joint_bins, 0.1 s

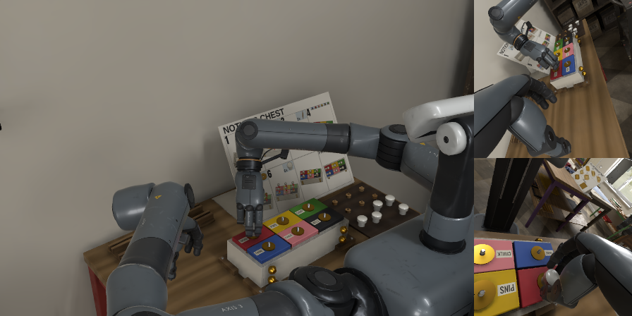R joints 84 32 -69 68 125 -92 -90, 554 4 118, 0 0 -100, -81 59 0, 29, tips 17 24 124, 26 70 124, 6 70 125, -13 40 66. L joints 91 116 -83 136 125 -51 -28, 438 260 209, 1 0 -100, -52 85 0, 66, tips 17 -6 124, 27 -88 125, 6 -88 125, -13 -40 67. Torso joints 587. Base. Camera -333 623 936, 73 -47 -50, -54 -84 0

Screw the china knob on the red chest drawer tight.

128 128 128 128 128 128 128 51 128 128 128 128 128 128 128 128 128 128 128 128 128 128 128 128 128 128 128 175 128 128 128 128 128 128 128 128 128 128 128 128 128 128 128 128
